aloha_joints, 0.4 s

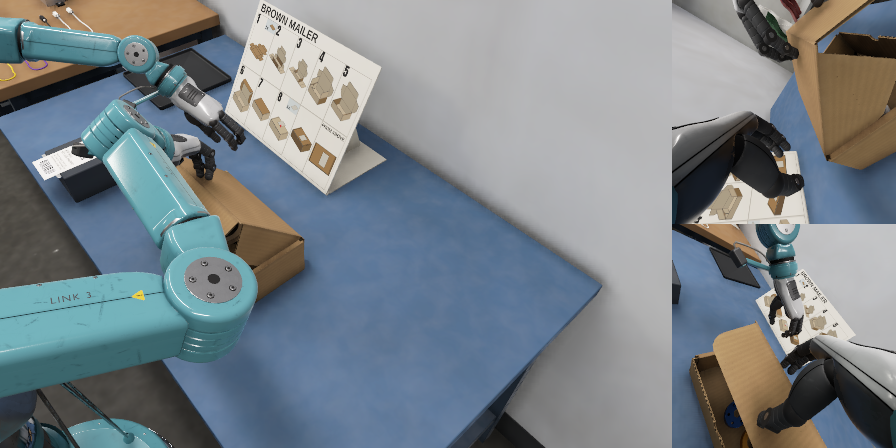R joints 73 22 -78 110 39 -81 59, 472 3 1001, 3 0 -100, 91 42 3, 70, tips 15 4 125, 21 89 126, 4 89 126. L joints 79 33 -89 68 111 -34 -66, 624 129 950, 35 -8 -93, -21 97 -16, 39, tips 15 -20 124, 21 -74 125, 4 -74 125. Torso joints 357. Base. Camera 219 -634 1597, 47 49 -73, 73 -68 0
[1.380, 0.583, -1.549, 1.186, 1.933, -0.602, -1.151, 0.40, 0.015, -0.020, 0.124, 0.021, -0.074, 0.125, 0.004, -0.074, 0.125, 1.279, 0.380, -1.361, 1.918, 0.672, -1.406, 1.035, 0.73, 0.015, 0.004, 0.125, 0.021, 0.089, 0.126, 0.004, 0.089, 0.126, 0.357, 0.000, 0.000, 0.000]

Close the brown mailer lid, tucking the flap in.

[1.345, 0.284, -1.496, 0.824, 1.993, -0.757, -1.437, 0.40, 0.015, -0.020, 0.124, 0.021, -0.074, 0.125, 0.004, -0.074, 0.125, 1.280, 0.379, -1.361, 1.918, 0.674, -1.407, 1.034, 0.72, 0.015, 0.004, 0.125, 0.021, 0.088, 0.125, 0.004, 0.089, 0.126, 0.356, 0.000, 0.000, 0.000]
